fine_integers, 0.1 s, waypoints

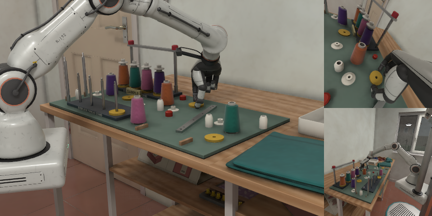R 654 362 25, -11 1 -99, 15 99 0, 39, tips 22 25 168, 21 108 169, 9 62 106, -14 57 94, -31 56 84. Base. Camera 281 -1173 466, 15 95 -28, 99 -17 -3
65388,36200,2521,-2263,-30220,-79,3893,2152,2485,16784,2089,10805,16888,885,6212,10553,-1418,5730,9392,-3073,5588,8449,0,0,0

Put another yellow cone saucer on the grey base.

65262,36212,1905,-2244,-30207,-131,3352,2252,2985,15984,2289,10305,15888,888,6213,10490,-1425,5732,9389,-3044,5589,8465,-30,1,1
